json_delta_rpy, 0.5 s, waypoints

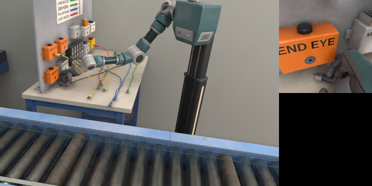R 696 -318 861, 55 10 -83, 20 -98 1, 13, tips 17 27 107, 17 67 107, 6 43 74, -10 40 67, -22 39 59. Base. Camera 1139 989 1486, -56 -71 -43, -81 58 9

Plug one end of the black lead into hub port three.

{"arm": {"position": {"x": -0.8, "y": -1.2, "z": -8.7}, "rotation": {"roll": 0.9, "pitch": 0.9, "yaw": 0.1}, "grip": 0.19, "thumb": {"thumb_x": -0.2, "thumb_y": 0.4, "thumb_z": 0.0}, "index": {"index_x": -3.0, "index_y": 9.9, "index_z": 6.5}, "middle": {"middle_x": -0.1, "middle_y": 0.1, "middle_z": -0.1}, "ring": {"ring_x": 0.0, "ring_y": 0.0, "ring_z": 0.2}, "little": {"little_x": 0.4, "little_y": 0.0, "little_z": -0.3}}, "base": {"forward": 0.1, "left": -0.1, "turn_left": 0.0}}
